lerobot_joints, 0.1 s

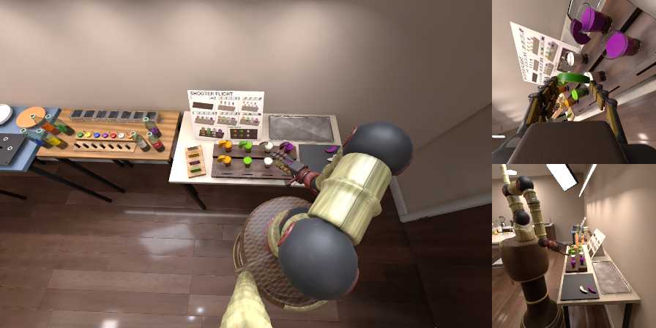R joints 59 -20 96 97 102 57 -86, 384 -147 169, 82 22 -52, -49 -20 -85, 69. Torso joints 425. Camera 31 166 1036, 41 -16 -90, -37 -93 0
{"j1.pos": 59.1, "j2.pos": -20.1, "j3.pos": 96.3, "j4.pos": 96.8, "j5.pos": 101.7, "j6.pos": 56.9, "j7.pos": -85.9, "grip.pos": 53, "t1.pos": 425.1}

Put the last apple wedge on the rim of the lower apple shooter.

{"j1.pos": 46.5, "j2.pos": -21.9, "j3.pos": 96.7, "j4.pos": 100.0, "j5.pos": 113.3, "j6.pos": 56.6, "j7.pos": -101.2, "grip.pos": 51, "t1.pos": 425.0}
